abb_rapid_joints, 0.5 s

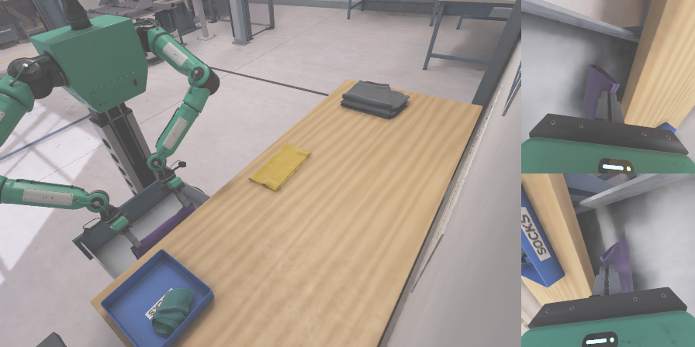R joints 53 62 -96 106 24 -43 -14, 538 -342 798, 51 4 -86, -86 0 -51, 5. L joints 75 -5 -126 84 41 -62 28, 537 -107 797, 51 -4 -86, 86 1 51, 3. Torso joints 747. Base. Camera 1349 -467 1646, -52 53 -67, 77 63 -10
T_ROB_R: MoveAbsJ [52.6,61.7,-96.3,106.0,24.0,-43.4,-14.3], vmax, fine, tool0;
T_ROB_R: g_MoveTo 4.6;
T_ROB_L: MoveAbsJ [75.4,-4.8,-126.3,84.5,40.7,-62.4,27.5], vmax, fine, tool0;
T_ROB_L: g_MoveTo 3.5;
Set_torso [747.1];
Set_base [0.0,0.0,0.0];

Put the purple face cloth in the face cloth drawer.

T_ROB_R: MoveAbsJ [49.7,60.9,-98.0,104.8,25.1,-43.0,-14.3], vmax, fine, tool0;
T_ROB_R: g_MoveTo 0.0;
T_ROB_L: MoveAbsJ [69.7,-3.8,-124.6,83.5,40.6,-62.1,25.1], vmax, fine, tool0;
T_ROB_L: g_MoveTo 0.0;
